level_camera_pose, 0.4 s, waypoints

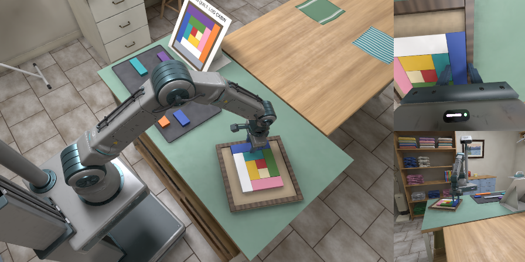R 224 925 488, 0 100 0, -18 0 98, 42. Base. Camera 973, 1 86 51, 100 -1 0
R556731372500600500482500598042 B500500500

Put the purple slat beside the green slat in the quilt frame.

R554724375500600500485500599042
